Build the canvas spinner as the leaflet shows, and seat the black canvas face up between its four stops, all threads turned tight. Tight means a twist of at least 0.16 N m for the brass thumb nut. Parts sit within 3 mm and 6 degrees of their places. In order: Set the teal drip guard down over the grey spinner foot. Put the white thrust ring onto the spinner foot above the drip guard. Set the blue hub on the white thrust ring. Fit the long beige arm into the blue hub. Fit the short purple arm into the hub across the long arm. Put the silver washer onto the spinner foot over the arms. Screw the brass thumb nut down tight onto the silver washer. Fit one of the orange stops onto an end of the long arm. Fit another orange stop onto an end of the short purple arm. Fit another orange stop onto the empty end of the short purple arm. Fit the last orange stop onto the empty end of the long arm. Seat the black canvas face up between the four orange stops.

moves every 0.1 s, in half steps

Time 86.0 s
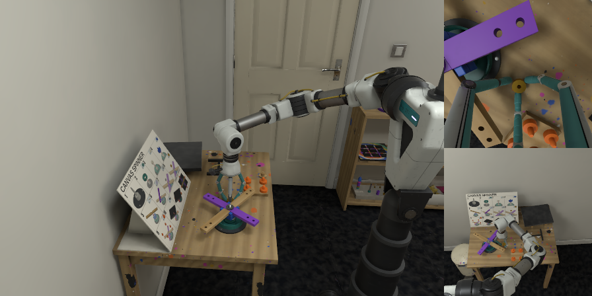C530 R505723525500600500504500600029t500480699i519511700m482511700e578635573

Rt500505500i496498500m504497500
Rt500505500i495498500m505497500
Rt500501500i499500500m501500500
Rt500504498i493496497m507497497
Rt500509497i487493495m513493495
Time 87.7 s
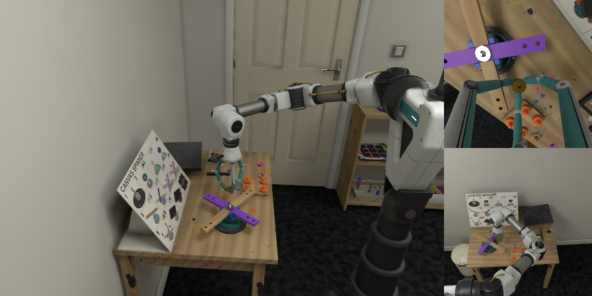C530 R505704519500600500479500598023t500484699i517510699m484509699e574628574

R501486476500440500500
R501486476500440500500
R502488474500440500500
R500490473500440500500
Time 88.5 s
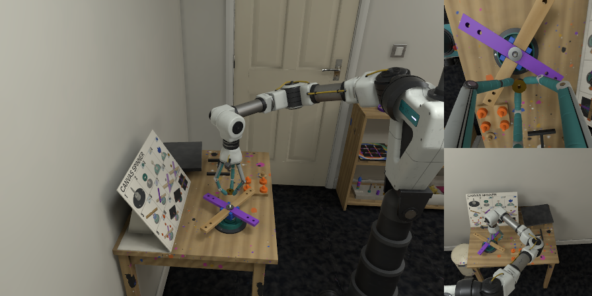C530 R505701511500600500420500560023t500484699i517510699m484509699e570625571

R502490470500438500500t500506498i488494496m512495496
R501492471500440500500i488493496
R501492471500440500500
R500494473500440500500
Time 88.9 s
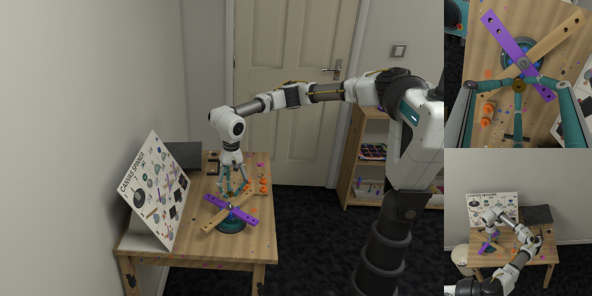C530 R504700506500600500404500527023t500484699i517509699m484509699e567624569

R502494474500440500500
R503494477500440500500
R502494479500440500500
R501494480500442500500
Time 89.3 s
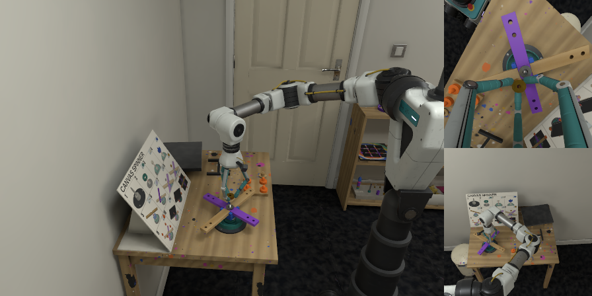C530 R504699502500600500400500491023t500484699i517509699m484509699e565623567

R500496482500446500500
R502498479500458500500
R501502471500474500500
R502504470i487494496m511495497
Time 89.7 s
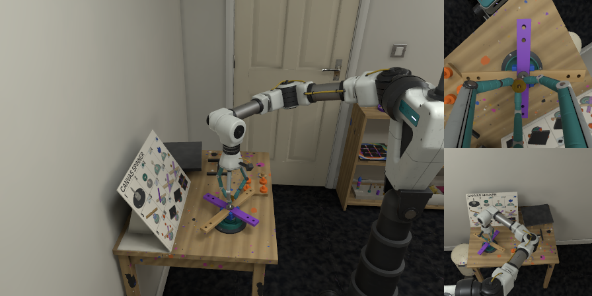C530 R504699499500600500406500465023t500484699i517509699m484509699e563622565

hold
hold
R502498496
hold
hold
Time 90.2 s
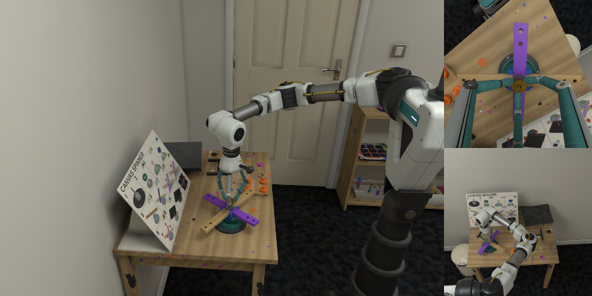C530 R504700496500600500407500464024t500484699i517510699m484509699e562623563

hold
R501498498
R501500498
R502504496
R502506496
R502508496
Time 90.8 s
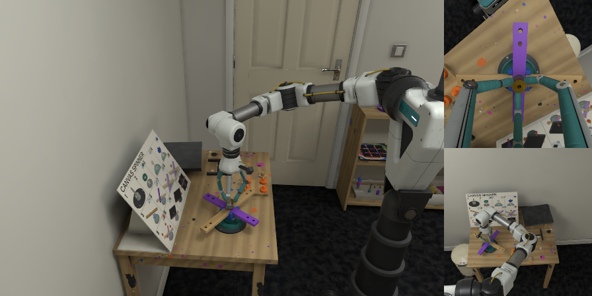C530 R504701496500600500407500464024t500484699i517510699m484509699e562623563

R501508498
R503508499
R503506499
hold
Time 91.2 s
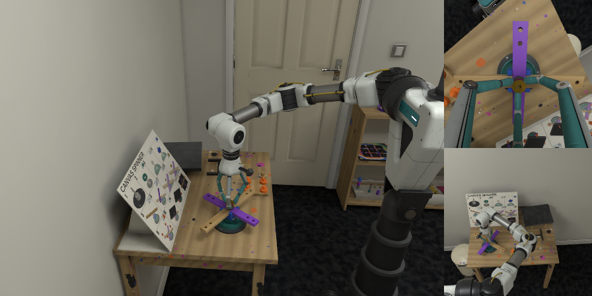C530 R504703496500600500407500464024t500484699i517510699m484509699e562624563

hold
hold
R502498496500522500500
R502498496500550500500
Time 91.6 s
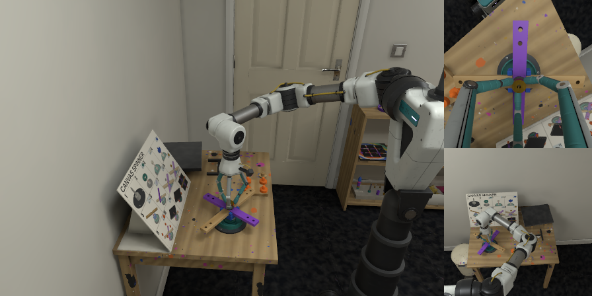C530 R504703496500600500406500467024t500484699i517509699m484509699e563624563

R503498495500586500500
R503498495500612500500
R501498494500628500500
R501498494500636500500
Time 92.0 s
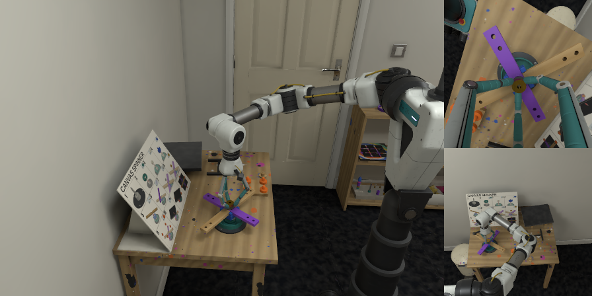C530 R504703496500600500403500524024t500484699i517509699m484510699e563626562

R501498494500638500500i486494495m513493495e508526493
R501498494500638500500t500508498i484493495m514492495
R498498495500638500500t500509498i483493494m515492495
R498498495500638500500t500510497i482491493m516491494
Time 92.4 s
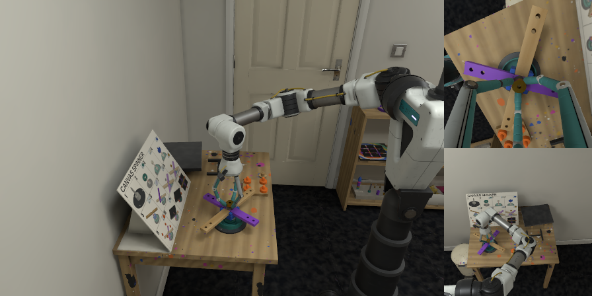C530 R504703495500600500451500587023t500484699i517510699m484509699e564630561

R497498496500640500500
R499498497502640501500
R498498499502640501500i483491494m517491494
R498498499502638501500
